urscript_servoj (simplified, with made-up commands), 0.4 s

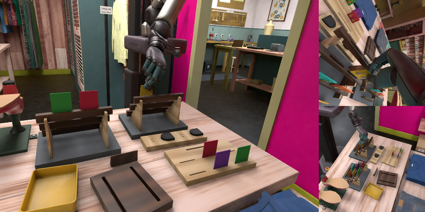R joints -9 48 -40 126 -10 -33 2, 453 -247 162, -1 -50 -87, 99 -14 7, 0, tips 15 41 124, 23 53 125, 7 54 125, -10 42 56, -22 41 52. Torso joints 811. Base. Camera 1051 -581 355, -78 51 -36, 52 85 6
servoj([-0.1596, 0.8394, -0.7014, 2.1958, -0.1715, -0.5695, 0.0286])
rq_move(255)
set_thumb([0.015, 0.041, 0.124])
set_index([0.023, 0.053, 0.125])
set_middle([0.007, 0.054, 0.125])
set_ring([-0.010, 0.042, 0.056])
set_little([-0.022, 0.041, 0.052])
set_torso([0.811])
set_base([0.000, 0.000, 0.0000])

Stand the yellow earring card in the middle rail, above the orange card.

servoj([-0.1613, 0.8456, -0.6998, 2.1946, -0.1665, -0.5717, 0.0290])
set_thumb([0.017, 0.053, 0.120])
set_index([0.023, 0.048, 0.124])
set_middle([0.006, 0.050, 0.123])
set_little([-0.021, 0.041, 0.052])
